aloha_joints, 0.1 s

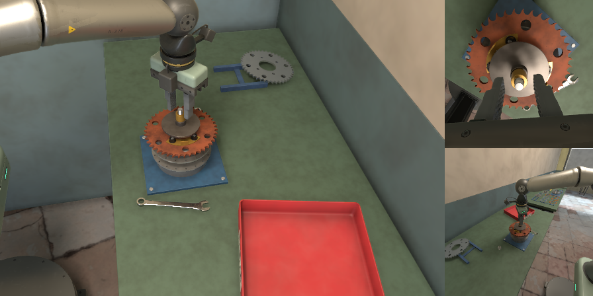R joints 35 33 56 86 -27 76 -21, 576 20 167, 0 0 -100, 69 -73 0, 35. Torso joints 426. Camera 487 -669 777, 18 66 -73, 97 -22 4
[0.615, 0.573, 0.974, 1.495, -0.478, 1.331, -0.358, 0.31, 0.426]

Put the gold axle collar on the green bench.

[0.611, 0.581, 0.964, 1.519, -0.486, 1.301, -0.350, 0.31, 0.426]
